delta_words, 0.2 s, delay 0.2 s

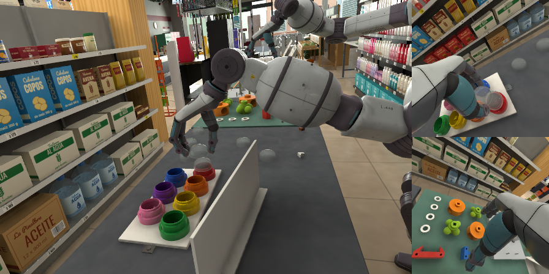R 266 130 1364, 0 100 0, -81 0 59, 119, tips 21 -14 152, 30 130 154, 6 130 155. L -58 293 698, 0 100 0, 98 0 -19, 51, tips 21 -21 153, 30 -93 155, 6 -92 155. Base. Camera 402, -4 35 94, 99 12 0

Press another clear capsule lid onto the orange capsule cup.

R right 0 tipaway 0t500500500 L left 15 down 21 near 62 cw 4 close 2t501500500i500501500m500501500 B500500500
